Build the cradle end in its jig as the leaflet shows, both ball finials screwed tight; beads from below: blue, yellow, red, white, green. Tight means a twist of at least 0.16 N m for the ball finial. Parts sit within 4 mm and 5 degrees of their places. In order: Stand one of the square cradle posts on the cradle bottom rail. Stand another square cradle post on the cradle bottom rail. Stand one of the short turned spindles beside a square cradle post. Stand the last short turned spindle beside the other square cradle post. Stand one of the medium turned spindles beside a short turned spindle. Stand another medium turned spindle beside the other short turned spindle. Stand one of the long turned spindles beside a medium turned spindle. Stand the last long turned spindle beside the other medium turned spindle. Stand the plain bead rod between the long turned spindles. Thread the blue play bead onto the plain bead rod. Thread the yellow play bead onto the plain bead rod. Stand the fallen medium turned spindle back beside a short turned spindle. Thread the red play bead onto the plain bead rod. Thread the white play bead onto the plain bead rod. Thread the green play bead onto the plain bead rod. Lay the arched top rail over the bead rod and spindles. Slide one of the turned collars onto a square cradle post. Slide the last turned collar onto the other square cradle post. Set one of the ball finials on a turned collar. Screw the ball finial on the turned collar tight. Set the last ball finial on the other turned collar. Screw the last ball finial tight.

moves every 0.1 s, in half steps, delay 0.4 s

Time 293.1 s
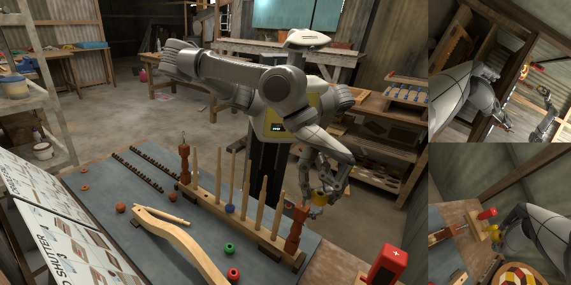C530 R552580344489594468595501469016t515529634i516573635m507549567r489546560e473531437 L621691456445423468521450584104t509510633i525388635m506387635r489387631e656662564

Rt499512497 B455501464
Rt499512497 B467501473
Rt499512497 B481500484
Rt499512497
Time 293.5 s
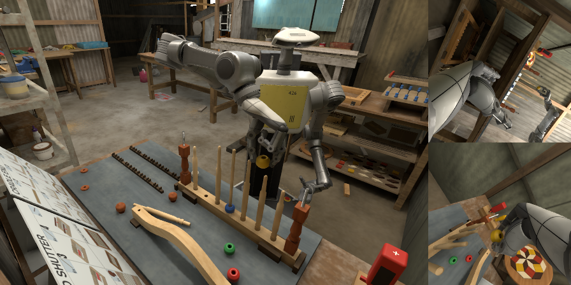C530 R529579376485594469590500456016t515529634i516573635m507549567r489546560e464532478 L613691477441423476532450580104t509510633i525388635m506387635r489387631e662662578

Rt499512497
Rt499512497
Rt499512497
Rt499512497
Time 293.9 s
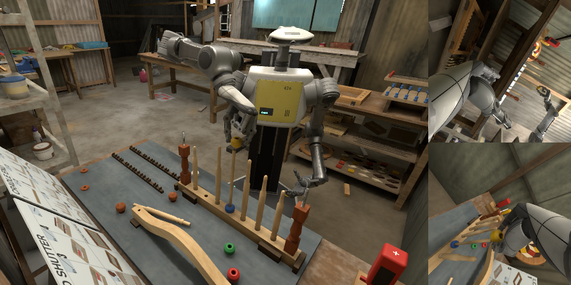C530 R519579394483594470587500450016t515529634i516573635m507549567r489546560e462532494 L610691488439423480538450578104t509510633i525388635m506387635r489387631e665662583

Rt499512497
Rt499512497
Rt499512497
Rt499512497
